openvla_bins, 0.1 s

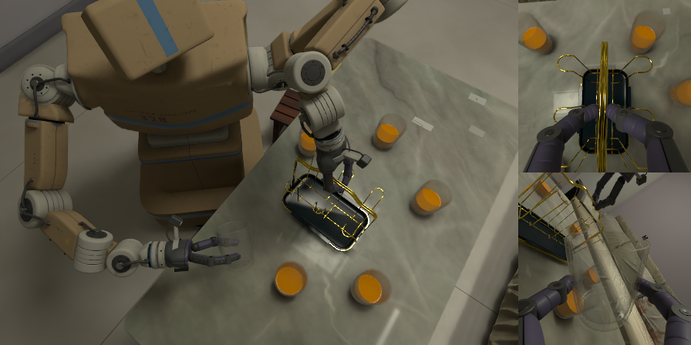R -59 174 724, 100 -6 8, 8 14 -99, 67, tips 0 -42 146, 0 42 146. L 194 30 753, 34 63 70, -62 71 -33, 5, tips 0 9 145, 0 -12 146. Camera 906, -1 -44 -90

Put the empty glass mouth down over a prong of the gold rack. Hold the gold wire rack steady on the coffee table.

132 121 125 103 131 121 106 128 128 128 128 128 128 127 129 130 128 128 128 0 128 128 128 128 128 128
